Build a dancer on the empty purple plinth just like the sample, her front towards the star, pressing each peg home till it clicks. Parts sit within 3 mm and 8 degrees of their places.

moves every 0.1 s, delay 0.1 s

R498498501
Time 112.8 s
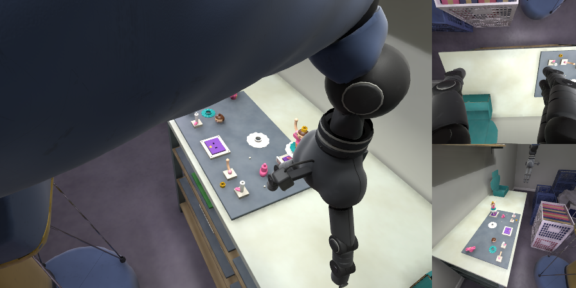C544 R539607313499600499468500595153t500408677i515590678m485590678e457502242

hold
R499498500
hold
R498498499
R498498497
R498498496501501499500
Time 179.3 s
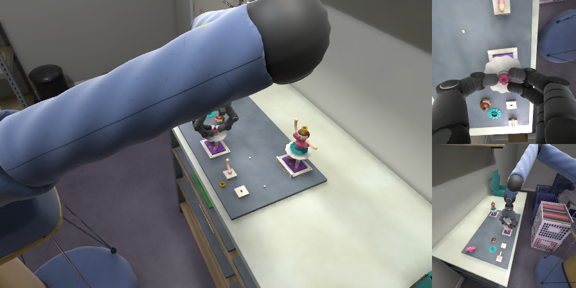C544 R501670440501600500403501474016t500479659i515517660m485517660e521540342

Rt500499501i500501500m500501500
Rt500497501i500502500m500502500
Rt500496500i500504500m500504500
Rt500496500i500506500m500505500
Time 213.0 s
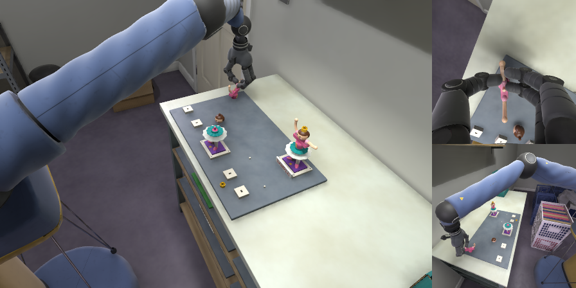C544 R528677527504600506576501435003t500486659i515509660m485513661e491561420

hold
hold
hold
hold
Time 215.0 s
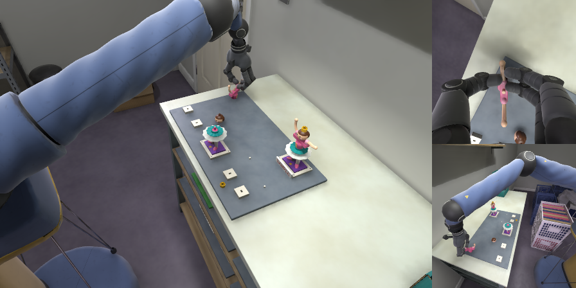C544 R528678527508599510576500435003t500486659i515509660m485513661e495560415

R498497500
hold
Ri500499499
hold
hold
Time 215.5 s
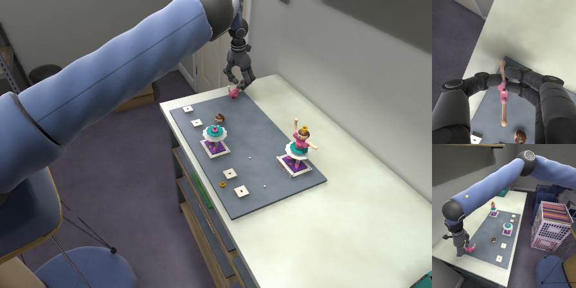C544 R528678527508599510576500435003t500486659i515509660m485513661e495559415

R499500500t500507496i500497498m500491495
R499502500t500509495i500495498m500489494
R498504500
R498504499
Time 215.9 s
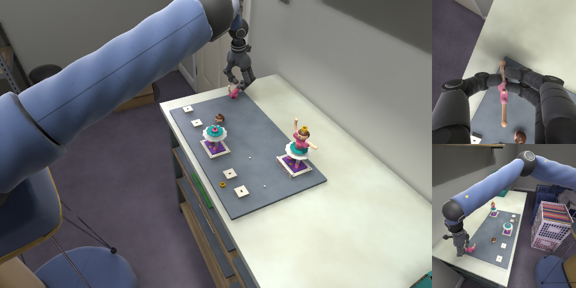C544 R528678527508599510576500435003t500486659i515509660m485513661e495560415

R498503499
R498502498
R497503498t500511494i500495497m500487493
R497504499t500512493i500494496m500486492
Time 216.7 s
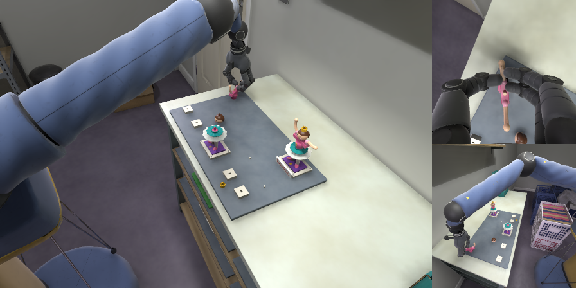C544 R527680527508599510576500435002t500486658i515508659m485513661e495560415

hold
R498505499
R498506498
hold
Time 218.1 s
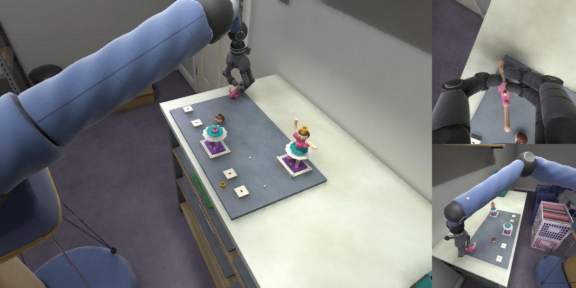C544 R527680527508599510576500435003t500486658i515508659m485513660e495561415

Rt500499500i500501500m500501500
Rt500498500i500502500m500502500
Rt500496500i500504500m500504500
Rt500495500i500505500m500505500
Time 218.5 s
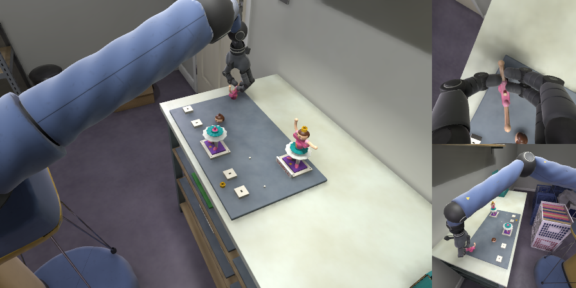C544 R527680527508599510576500435005t500484658i515509659m485514660e495560415

Rt500493501i500511501m500508501
Rt500496500i500509501m500509501
Rm500508502
Rm500507502
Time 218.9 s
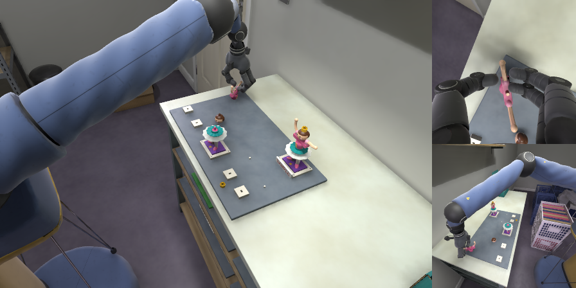C544 R527680527508599510576500435019t500478658i515519660m485520659e495561415

hold
hold
Rt500500501m500502503
hold
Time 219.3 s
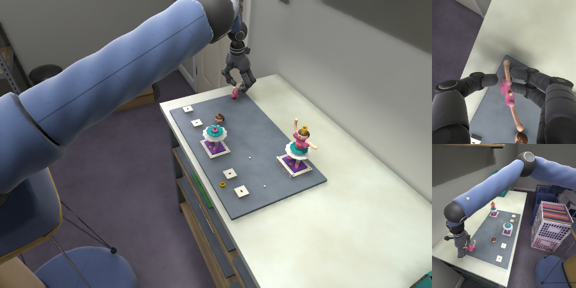C544 R527680527508599510576500435022t500478658i515520660m485524659e495560415

Rm500501503
hold
hold
Rm500502503
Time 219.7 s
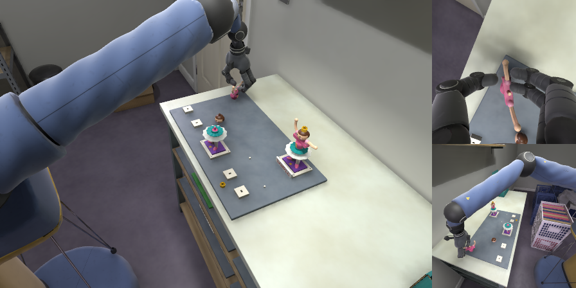C544 R527680527508599510576500435021t500478659i515520660m485522660e495560415

hold
R498501500
R497501500
R496501501
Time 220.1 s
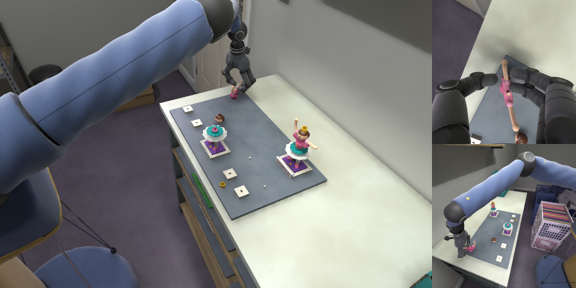C544 R527680527508599510576500435021t500478659i515520660m485521660e495560415

R496501501
R496500501
hold
R498499500
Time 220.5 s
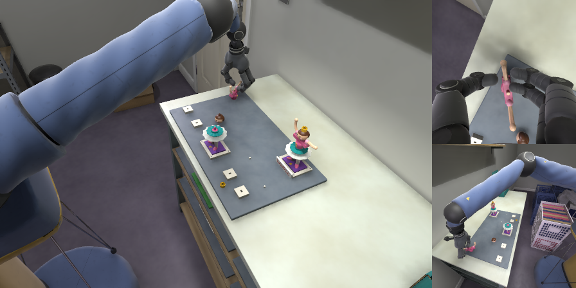C544 R526680527508599510576500435021t500478659i515520660m485521660e495560415

R498497500
R498495500m500503502
R499493500
R499491500m500499499
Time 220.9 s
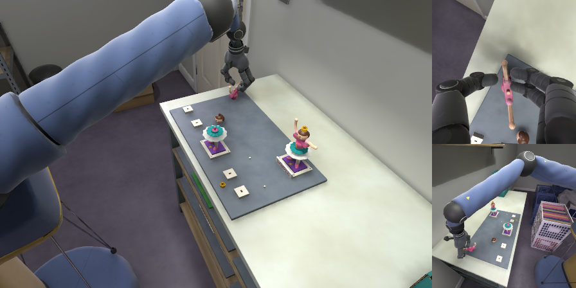C544 R526679527508599510576500435022t500478659i515520660m485523662e495560415

R498490500m500497498
R498493500
hold
R499499500
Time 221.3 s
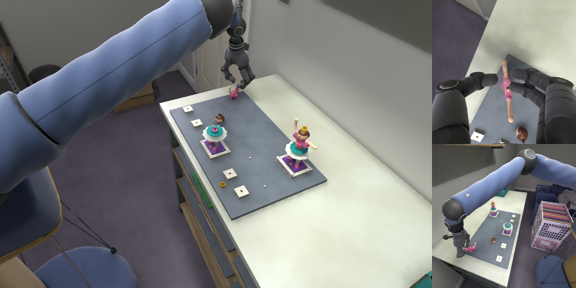C544 R526676527508599510576500435021t500478659i515520660m485521660e495558414

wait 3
R497499498499498500500t500492500i500509501m500508500
R496499495497496501500t500491500m500509500
R494499491496494502500i500507500
R492499489494492502500
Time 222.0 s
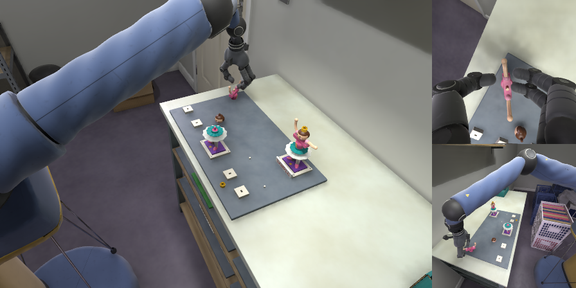C544 R525676526507599508578500437033t500472659i515527661m485526660e494557415

R492499488493491502500
R492499489494491502500
R494499491496493502500
R497499494497496501500
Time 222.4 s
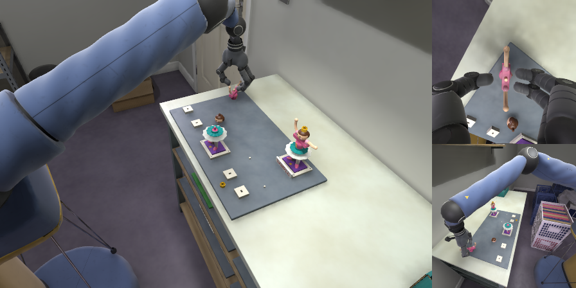C544 R522676521503600501585498447039t500469659i515529660m485530661e491555417

hold
hold
hold
R498499500
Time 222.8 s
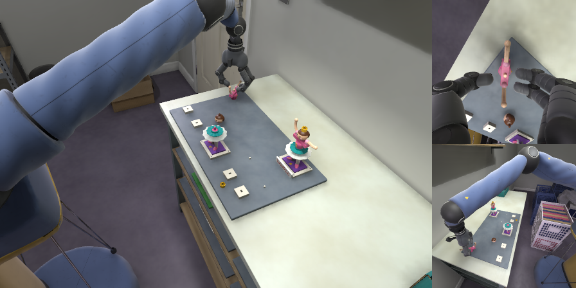C544 R522676520502600498587497450039t500469659i515529660m485530661e490555418

hold
hold
R498500500
hold
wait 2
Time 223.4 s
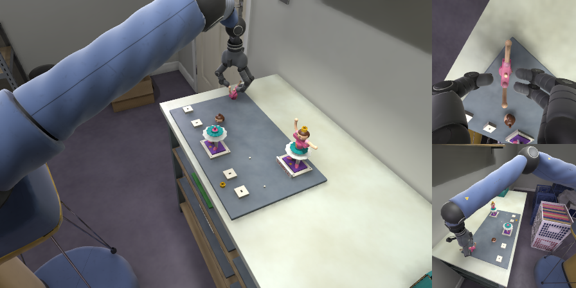C544 R522677520502600498587497450039t500469659i515529660m485530661e490555418

R499503500
R499508500500501500500
R499512500
R499514500
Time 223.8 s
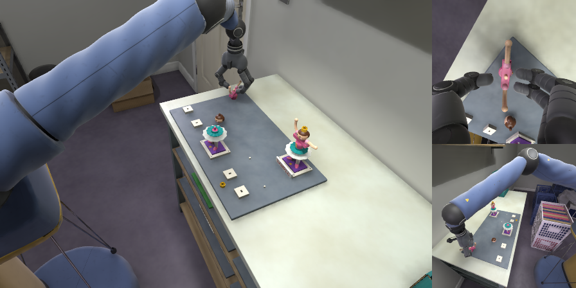C544 R522679520502600498586497450039t500469659i515529660m485530661e491557418

R498514500
R498513500t500503500m500499500
R499510500t500504499i500498499m500498499
R499508499t500502500i500498500m500497500
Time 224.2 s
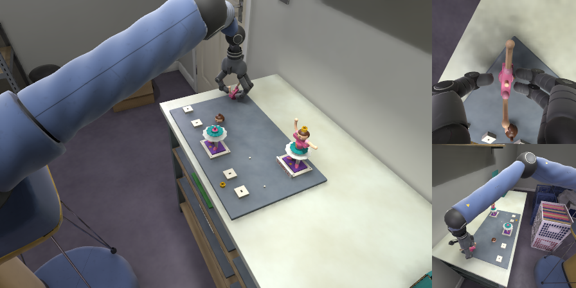C544 R522685520502600498586497450037t500470659i515529660m485529660e491560419

R499505499t500502499i500498499m500498499
R498502500t500504499i500497499m500497499
Rt500506497i500495498m500496498
Rt500501501i500498501m500497501
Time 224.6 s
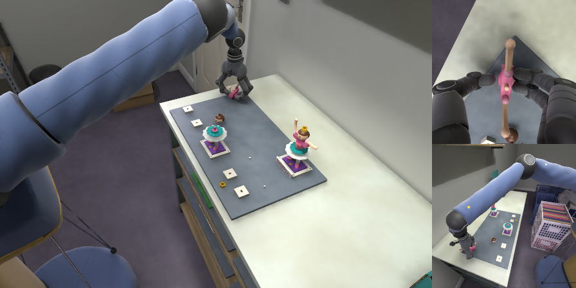C544 R522688520502600498586497450030t500474658i515526659m485526659e492562419

R499499500t500501501i500497501m500496501
Rt500501502i500497501m500496501
Rt500503501i500496501m500495500
Rt500500501i500495500m500499500
Rt500502499i500498499m500498499
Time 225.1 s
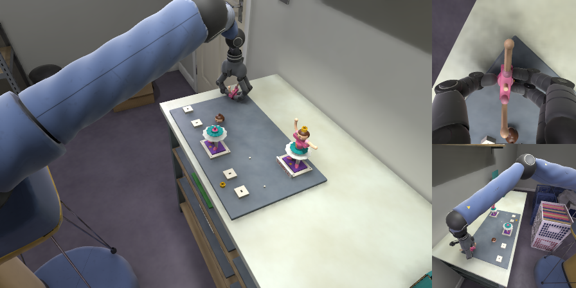C544 R522688520502600498586497450023t500477659i515522660m485522660e492562419

Rt500509495i500493496m500492496
Rt500513493i500491495m500489495
hold
Rt500512495i500490496m500489496
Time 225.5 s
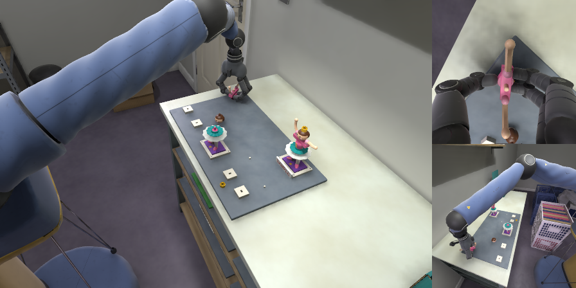C544 R522688520502600498586497450020t500478657i515521659m485520659e492562419

hold
Rm500489495
hold
R499498500
R498493500
R498487499
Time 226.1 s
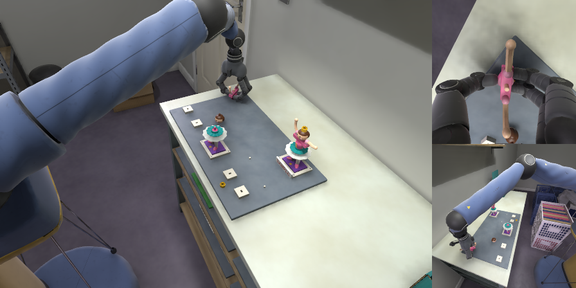C544 R522688520502600498586497450019t500479658i515520660m485520660e492562419

R497479494500502500500
R495475486500505500500
R492474473500514500500
R490478462499524500500t500512494i500489495m500488494
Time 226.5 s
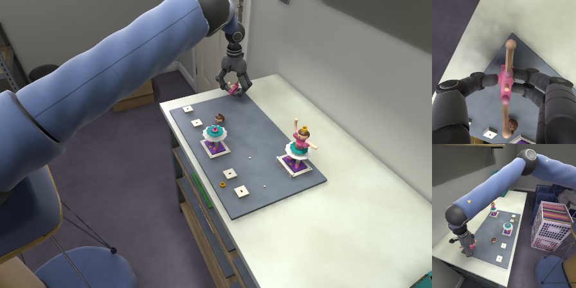C544 R521680517502600499585497447019t500479658i515520660m485520660e493556415

R490481459499531500500t500513493i500488494m500487493
R490486461499534501500t500515492i500486493m500486493
R490489463499535501500t500516491i500485492m500484492
R490490464498535501500
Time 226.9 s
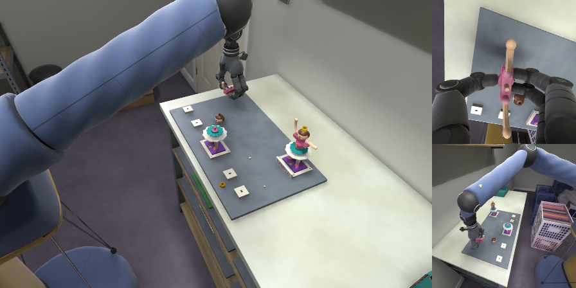C544 R517673501502600498556497417019t500479657i515520660m485520660e504551399

R489490463498535501500e515496471
R489489463498535501500t500516492e511490471
R490488463499535501500e511491470
R490489463499535501500e509488470
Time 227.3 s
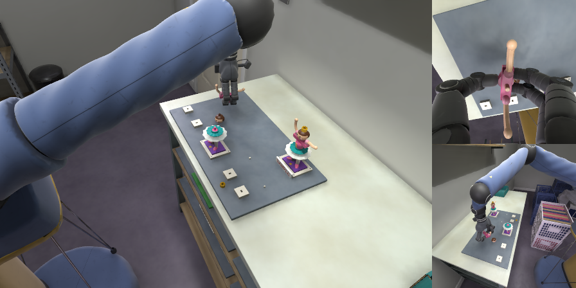C544 R513669485501600496509496400019t500479657i515520659m485520660e511548384

R490490463499535501500e509490470
R489490464498535502500
R490490464499534502500e511498466
R491489463499534502500e507490465
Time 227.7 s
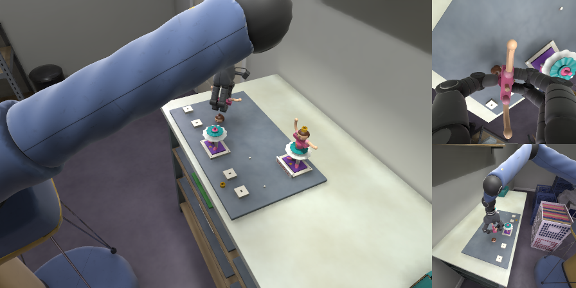C544 R509665470498600496458496409019t500479657i515520659m485520660e516544369

R490488462499535501500e507493463
R489489461499534501500e510502460
R489490459499528502500e511505457
R490491459499521502500
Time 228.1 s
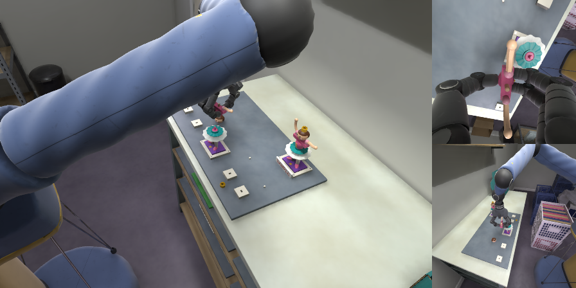C544 R505661454496600498420496441019t500479657i515520659m485520660e519541352

R491497469499513501500
R494503481
R496503493499501501500
hold
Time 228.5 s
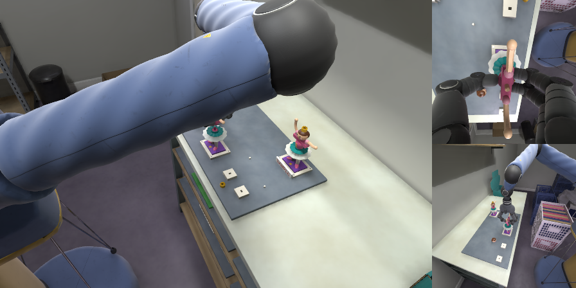C544 R502659440495600499409495459019t500479657i515520659m485520660e522543338

R499499500499500500500
hold
R498499500
R499501501499500501500
